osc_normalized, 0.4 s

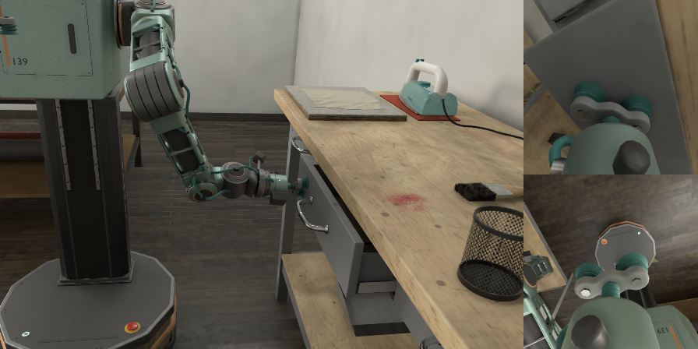R 459 17 1156, 0 0 -100, 0 -100 0, 40. L 318 621 796, -1 99 -13, 62 11 77, 40. Camera 1273 334 1264, -90 16 -40, 15 99 6

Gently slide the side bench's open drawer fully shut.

[0.000, 0.000, 0.000, 0.000, 0.000, 0.000, -1.00, -0.001, 0.302, 0.001, 0.000, 0.000, 0.000, -1.00]
